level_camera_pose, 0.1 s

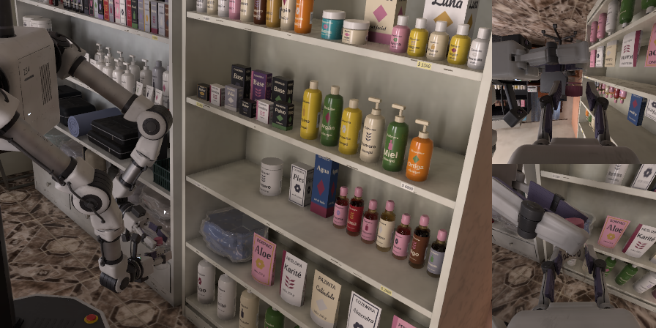R -229 953 1523, 49 15 86, 87 -19 -46, 39. L -239 900 1524, 75 36 -56, 59 3 81, 44. Camera 1508, 2 38 92, 100 -4 0
R443738631549515586587481454039 L440725631575536444559503581044

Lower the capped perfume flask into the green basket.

R443738631549515586587481454029 L440725631575536444559503581016
